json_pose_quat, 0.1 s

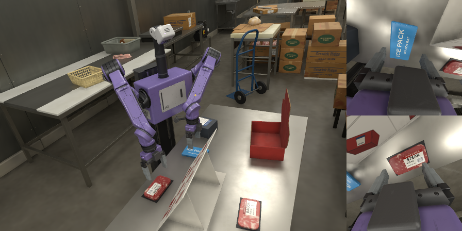R 445 -375 102, 15 2 -99, 12 -99 0, 94. L 394 -88 97, -1 0 -100, 43 -90 0, 94. Base. Camera 1238 -783 883, -72 49 -49, 62 78 -12
{"right": {"position": [0.445, -0.375, 0.102], "rotation": [0.003, -0.995, -0.062, -0.076], "gripper": 0.094}, "left": {"position": [0.394, -0.088, 0.097], "rotation": [0.000, 0.975, 0.221, -0.003], "gripper": 0.094}, "base": [0.000, 0.000, 0.000]}

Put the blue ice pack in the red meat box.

{"left": {"position": [0.393, -0.086, 0.090]}}
